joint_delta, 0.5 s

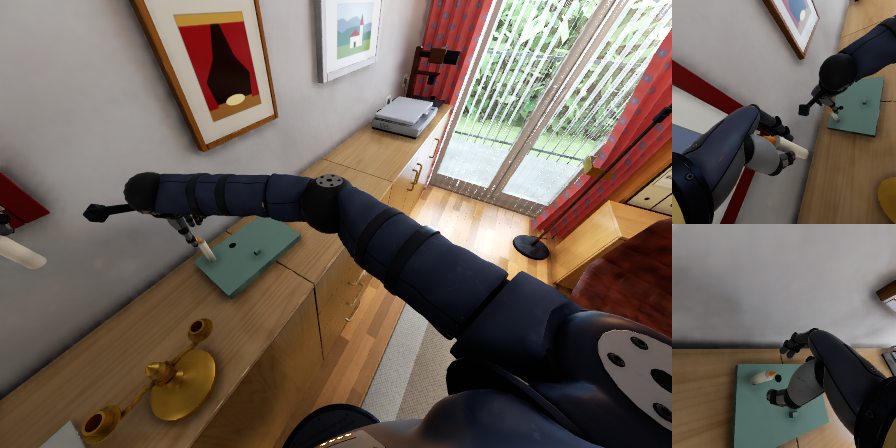R joints 86 -13 -88 52 51 -75 70, 656 155 150, -1 0 -100, 100 0 -1, 62, tips 15 9 125, 23 85 125, 7 85 125, -10 40 66, -21 39 60. L joints 138 77 -107 119 92 -71 29, 494 309 371, 12 -3 -99, -96 25 -12, 12, tips 15 -32 124, 24 -59 126, 6 -59 125, -10 -43 56, -22 -42 51. Torso joints 789. Base. Camera 144 -31 588, 64 -28 -72, -39 -92 1

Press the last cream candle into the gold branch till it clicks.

R450497468486463546526455t500523500i500476500m500476500l500500500 L500500500500500499500488t501489497i499506498m500505498r500500499l500500500 B500500500
